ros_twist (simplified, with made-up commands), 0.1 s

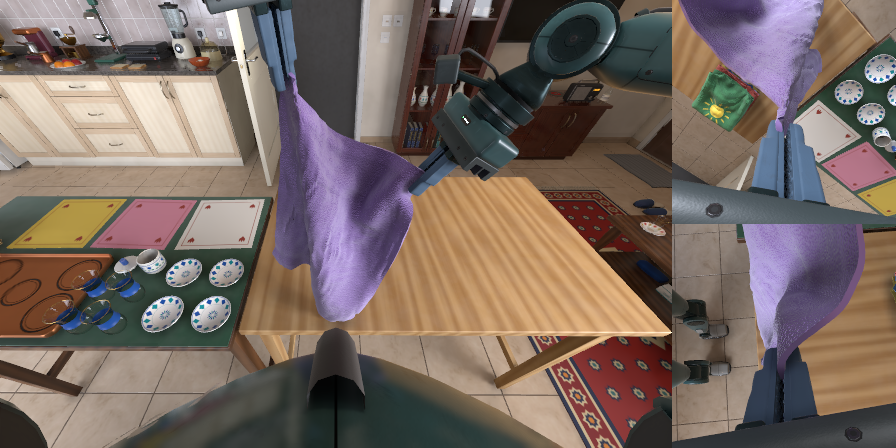R 423 -125 1201, 6 51 -86, 99 11 13, 3. L 429 61 1350, 27 0 -96, -46 88 -13, 3. Base. Head 0 45. Camera 110 0 1429, 71 0 -71, 0 -100 0

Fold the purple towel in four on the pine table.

right_twist: {linear: {x: 0.011, y: 0.008, z: 0.061}, angular: {x: -0.37, y: -0.09, z: -0.12}}
right_gripper: {position: 0.000}
left_twist: {linear: {x: 0.020, y: 0.038, z: -0.017}, angular: {x: -0.15, y: 0.05, z: 0.55}}
left_gripper: {position: 0.000}
cmd_vel: {linear: {x: 0.000, y: 0.000}, angular: {z: 0.00}}
head: {pan: 0.00, tilt: 0.00}
